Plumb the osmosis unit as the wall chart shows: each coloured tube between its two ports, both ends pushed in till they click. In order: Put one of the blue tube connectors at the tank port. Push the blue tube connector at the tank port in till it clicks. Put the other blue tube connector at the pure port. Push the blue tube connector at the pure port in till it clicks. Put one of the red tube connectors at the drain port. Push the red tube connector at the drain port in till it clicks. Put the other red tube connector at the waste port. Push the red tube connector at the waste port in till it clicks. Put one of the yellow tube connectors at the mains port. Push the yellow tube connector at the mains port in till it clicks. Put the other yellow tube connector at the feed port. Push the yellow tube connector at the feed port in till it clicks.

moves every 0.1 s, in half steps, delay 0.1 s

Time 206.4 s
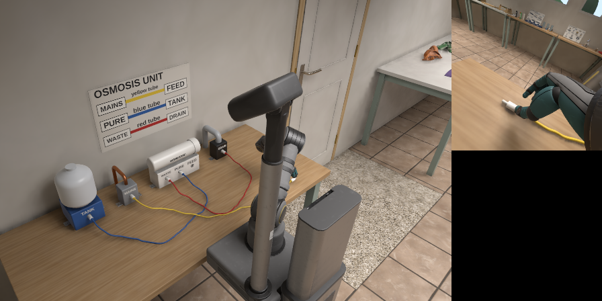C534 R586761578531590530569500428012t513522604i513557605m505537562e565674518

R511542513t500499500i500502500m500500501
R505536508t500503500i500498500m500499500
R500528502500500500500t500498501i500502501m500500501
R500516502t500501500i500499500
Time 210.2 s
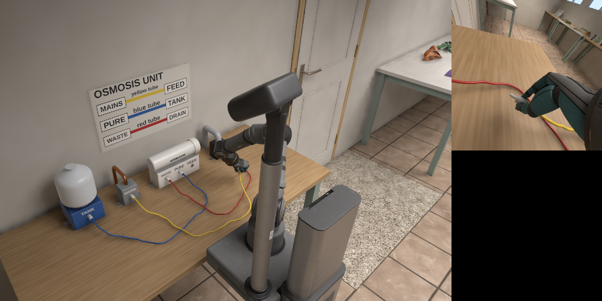C534 R522755578487593536599510509003t515528604i513550605m505538553e550665515

R385502511499452508500
R385504513499454508500t500513496i501488496
R385506517499454508500t501516495i502485495
R385508521499454508500t502518493i503483493
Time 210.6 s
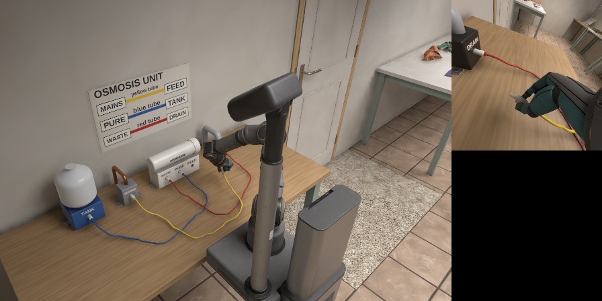C534 R501756579474592529592514536003t515528604i513550605m505538553e546668518

R392512526499454508500t502520492i504480491
R403514531499458506500t502522491i504477490
R423516534498468504500t502524489i504476488
R443514532
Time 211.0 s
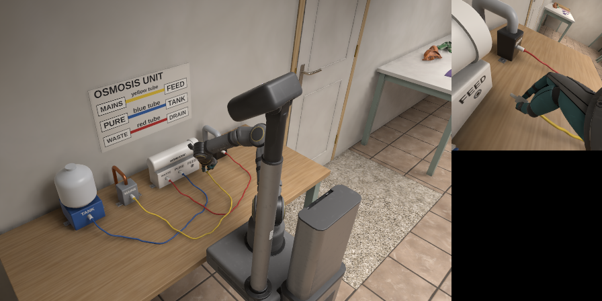C534 R482758583464591520579519559002t514529604i513550605m505538553e541674523

R468510523500492502500
hold
Rt502521491i504479490
R500500500t501514495i503486494
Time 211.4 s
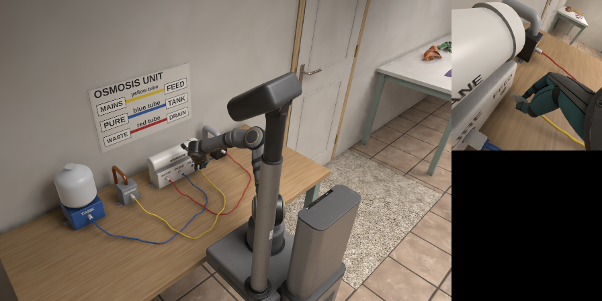C534 R475760587462591516574519565002t514529604i513550605m505538553e537679526

Rt501510497i502489496
Rt500510497i501488496
hold
hold
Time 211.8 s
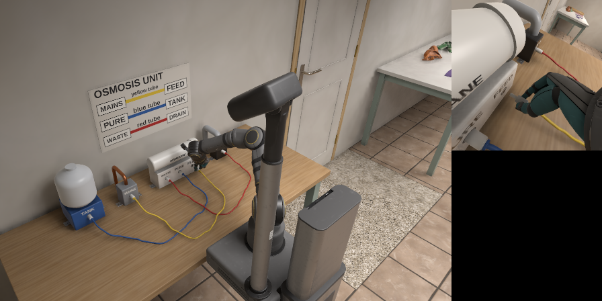C534 R475760587461591516573520565003t514529604i514551605m505538553e537679526

hold
hold
hold
R496498504
R491498509
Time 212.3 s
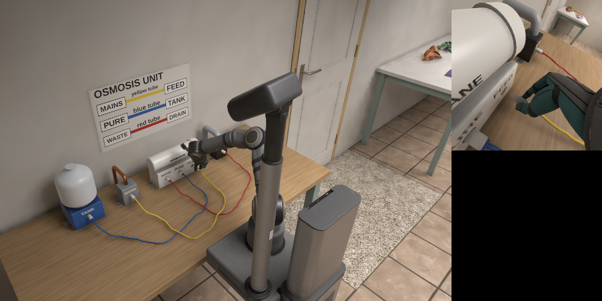C534 R475760587461591516573520565003t514528605i513551605m505538553e537679526

R487500513
R487500513
R491500513
R491498511
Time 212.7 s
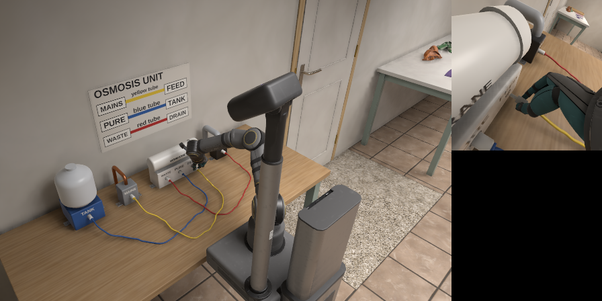C534 R473760589462591516574520565003t514528605i513551605m505538553e535681526

R493498509
R493496509
R495498507
hold
